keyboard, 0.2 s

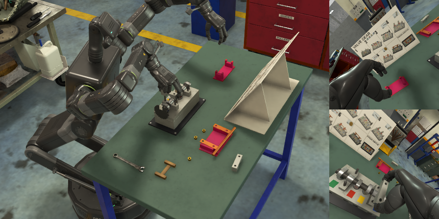R -59 1109 1351, 1 100 2, 84 0 -54, 69, tips 15 3 125, 24 87 125, 6 88 125, -11 43 56, -22 42 51. L 165 1057 1664, 0 100 0, -82 0 58, 46, tips 14 -16 125, 24 -76 125, 6 -77 125, -10 -40 66, -21 -39 59. Camera 2119, -5 67 74, 100 7 0

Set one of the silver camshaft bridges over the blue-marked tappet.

R> f4 x15
